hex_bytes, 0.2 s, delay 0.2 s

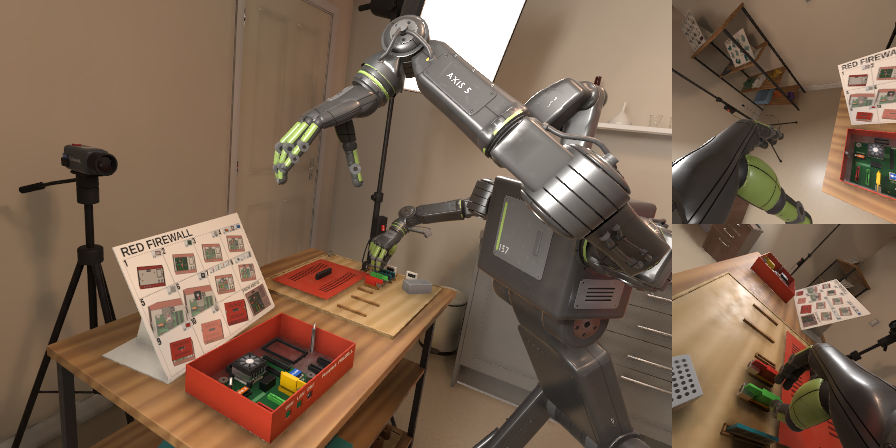R 208 496 1377, -23 97 -8, -61 -21 -76, 20, tips 15 29 124, 23 64 125, 7 64 126, -10 40 66, -22 39 59. L -14 90 618, 0 100 0, 97 0 23, 96, tips 15 12 123, 21 -106 124, 4 -106 125, -13 -107 122, -28 -104 102. Base. Camera 568, 3 25 97, 99 -11 0

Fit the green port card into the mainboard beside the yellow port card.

80281083C8C0772737C9C800800800800800800800800800800800800800800800800800800800800800000800800800800800800800800800800800800800800800800800800
